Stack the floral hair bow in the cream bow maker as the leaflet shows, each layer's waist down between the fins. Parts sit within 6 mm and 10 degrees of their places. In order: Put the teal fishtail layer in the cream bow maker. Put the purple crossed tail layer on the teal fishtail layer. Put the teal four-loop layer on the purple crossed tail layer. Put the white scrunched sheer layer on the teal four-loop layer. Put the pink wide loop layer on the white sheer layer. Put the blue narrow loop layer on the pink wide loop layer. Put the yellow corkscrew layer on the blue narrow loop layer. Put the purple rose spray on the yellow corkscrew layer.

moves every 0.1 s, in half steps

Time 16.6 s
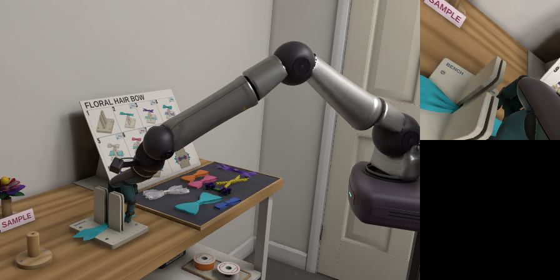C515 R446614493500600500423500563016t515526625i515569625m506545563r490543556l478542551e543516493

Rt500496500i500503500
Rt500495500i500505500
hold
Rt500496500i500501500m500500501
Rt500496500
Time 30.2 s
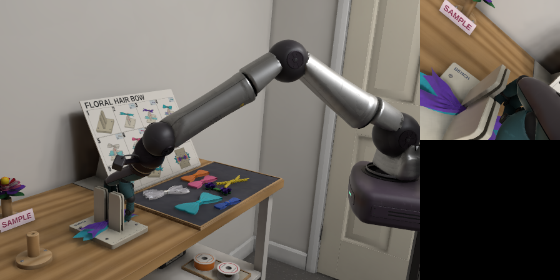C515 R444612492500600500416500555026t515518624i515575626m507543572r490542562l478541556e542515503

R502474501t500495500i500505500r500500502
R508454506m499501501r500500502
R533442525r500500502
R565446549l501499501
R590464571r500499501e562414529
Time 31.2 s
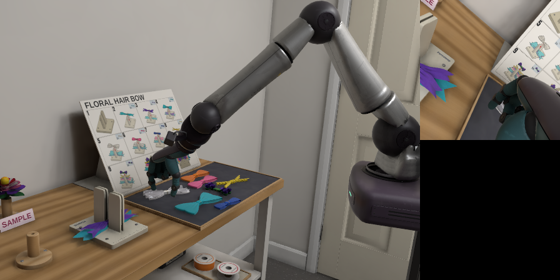C515 R472603513500600500417499556034t515514624i515580626m506544574r490540566l478539559e561491511

R612504587500502498500e561456506
R612508585500502498500
R602516579
R588528568500502500500
R560536546
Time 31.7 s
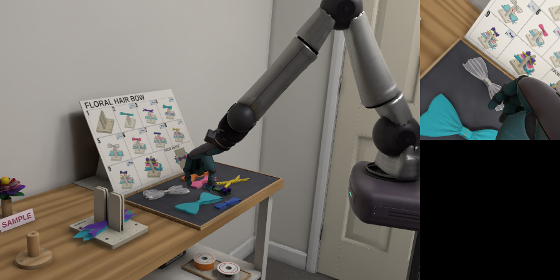C515 R494605531500600500418499557034t515514624i515580626m506544574r490540566l478539560e572484510

R536538524
R517528510
hold
hold
hold
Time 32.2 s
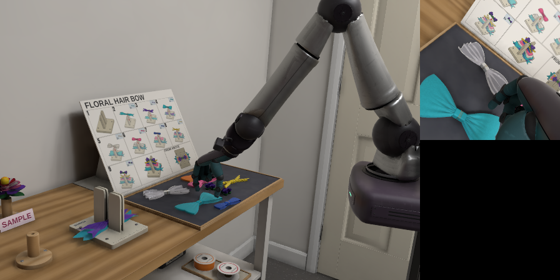C515 R498611534500600500418500557034t515514624i515580626m506544574r490540566l478539560e570485506

hold
R502512500500498500500
R500524498t500505500i500495500
R500528498
R500520498t500505500i500495500
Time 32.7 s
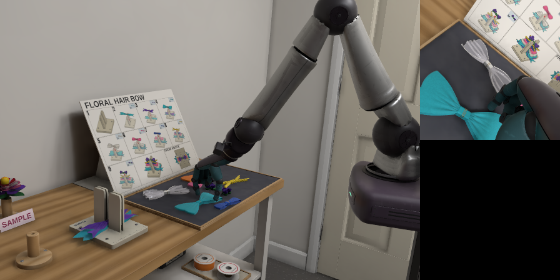C515 R498614533500600500417500556029t515517625i515577626m506544574r490540566l478539560e567487506

R500510500t500504500i500494500
Rt500504500i500494500
R502500501t499500500i500499500
R502500501t500504499i500495499r500500499
Rt501509498i501491498m501500497r500500497l501501498
Rt501511498i501489498
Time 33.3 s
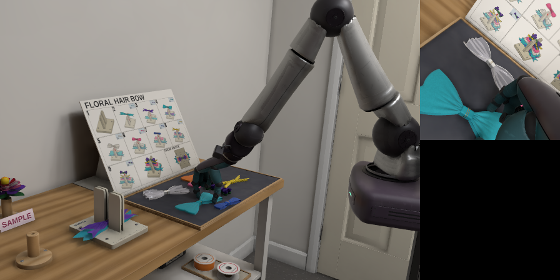C515 R498615533500600500417500556024t515520624i515573625m506544572r490540564l479539558e566488507

Rt501511498i501489498m500500497r500500497l501501497
Ri501489498m500500497r500500497
Rm500500497l501500498
Ri501488498m500500497r500500497l500500498
R503500503t500511499m500500497l500500498
Rt500511498m500500497r500501497l500500498
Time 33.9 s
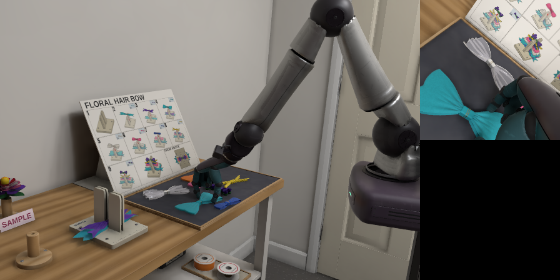C515 R498615533500600500417500556023t515520624i515572625m506544567r490540560l479540555e566488507

Rm500500497r500501497l500501498
hold
Rt501512498m500501498r500501498l500501498
hold
hold
R502482501m500500499r499501499l500501499
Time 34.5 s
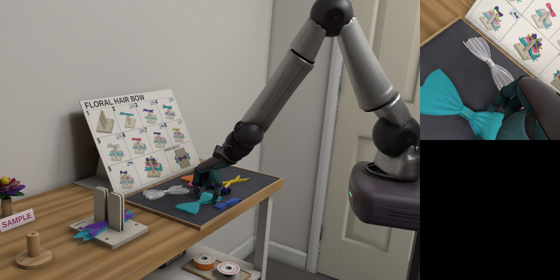C515 R498615534500600500417500556024t515520624i515572626m506545564r490542557l478541552e566488507

R500462500
R488444491e536474498
R477436479
R462436470
R445438455
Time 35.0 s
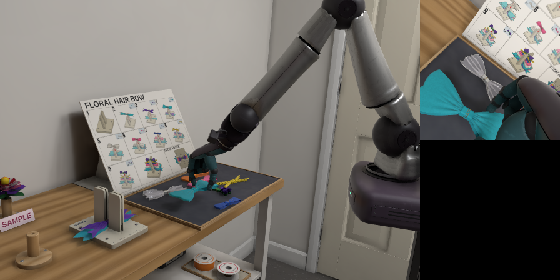C515 R493604530500600500418499557024t515520624i515572626m506545563r489542556l478542551e572483509

R429442441
R416444431
R414448430
R412450428
R412454428e459528491
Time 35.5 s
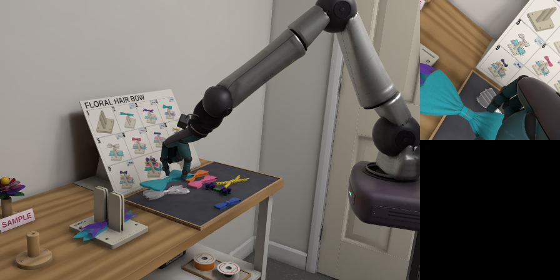C515 R477593517500600501418500557024t515520624i515572626m506545563r489542556l478542551e569485513

R409460427498498500500e451536483
R407468425
R404478424
R407488427
R417496433
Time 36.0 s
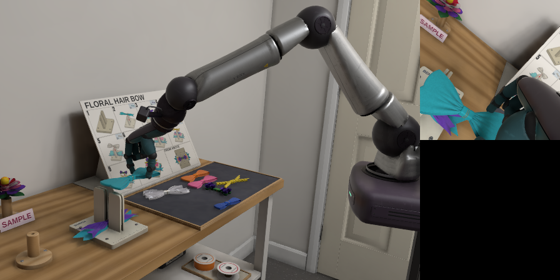C515 R454587499501600500417500556024t515520624i515572626m506545563r489542556l478542551e557495509

R430502444
R449504456
R465504473
hold
R495500495
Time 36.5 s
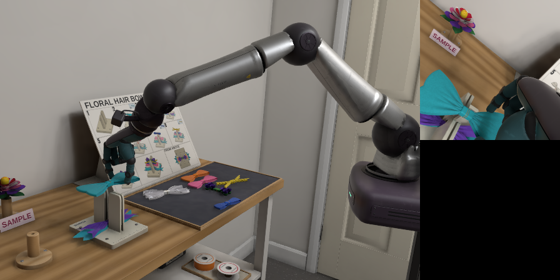C515 R444588492500600500417500556024t515520624i515572626m506545563r489542556l478542551e548505505

hold
hold
hold
R500508502
R500518500
R500528500
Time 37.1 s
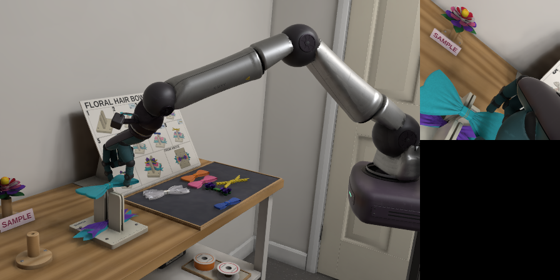C515 R444590491500600500417500556024t515520624i515572626m506545563r489542556l478542551e548506505

R502532500
R502542501e489518486
R503554503
R502568501
R502574501
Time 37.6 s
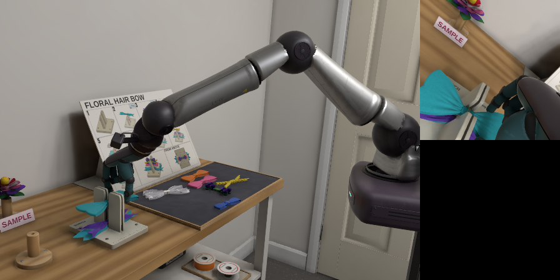C515 R444602491500600500417500556024t515520624i515572626m506545563r489542556l478542551e545510503

R502564501
R502546501
R502524501
hold
hold
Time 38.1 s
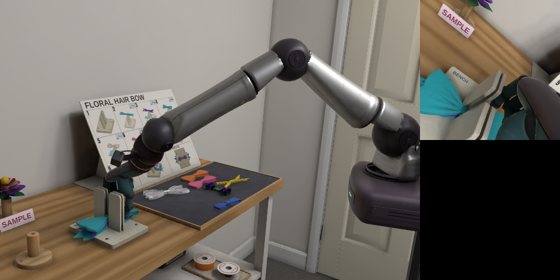C515 R444610491500600500417500556024t515520624i515572626m506545563r489542556l478542551e543514502

hold
Rt500509499i501491499r500501500
R502498501t500503500i500497500r500501500
Rt500499500i500501500r500499500
Rt500497500i500503500r500499500
Rt500495500i500505500
hold
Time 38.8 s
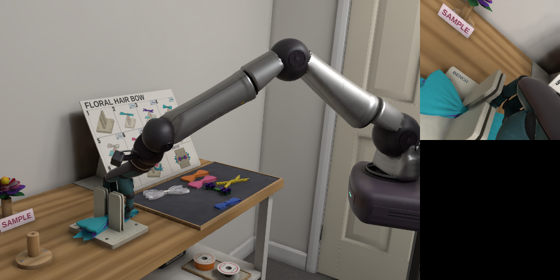C515 R444610491500600500417500556028t515517624i515576626m506545563r490542556l478542551e542514502

Rt500498500i500503500m500499503r500499502l500499501
Rm500499506r500499506l501497503
R502494501t500496500i500505500l500499503
R502476501m500500506l501499506
R506454507m500500506r500500502l501499505
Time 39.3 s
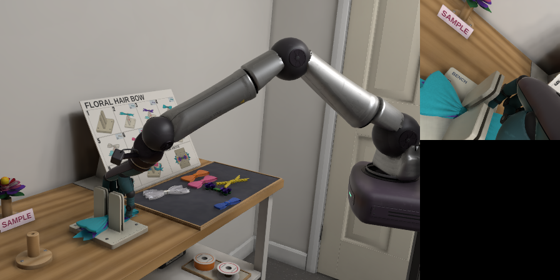C515 R444609491500600500417500556036t515512624i515582626m506544569r490541562l478540555e543514502

R519440530500502500500t500499500r500500502l501499504
R537442561500504500500r500500502l500499502e535442527
R552462593500510500500m500500501r500500502
R563486613500518500500r500500502l500500501
R567504620500524500500
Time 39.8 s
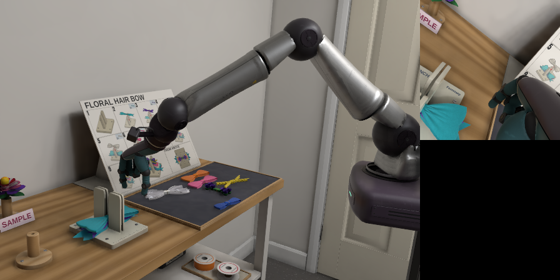C515 R453600508500600500421500562037t515511624i515583626m506544574r490541565l478539559e550502508

R568510624500526500500e529466528
R570512624500526500500e526470525
R570512624500526498500e524474525
R570512624500526498500
R567514622500526500500
